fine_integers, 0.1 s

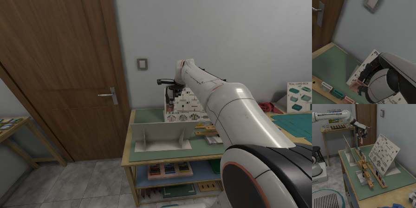R 611 -1 263, 1 0 -100, 100 0 1, 7, tips 21 52 176, 33 80 178, 9 80 177, -14 60 79, -31 59 72. Base. Camera 30 148 635, 84 -8 -53, -9 -100 0
61055,-74,26317,22154,22119,115,671,2144,5191,17597,3327,7996,17809,854,7988,17743,-1411,6014,7944,-3095,5909,7216,0,0,0

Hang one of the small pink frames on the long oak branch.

60390,-5358,26161,22200,22036,15,0,2325,6749,17079,3206,7181,17508,846,7265,17426,-1433,6054,7907,-3008,5877,7292,0,1,-1
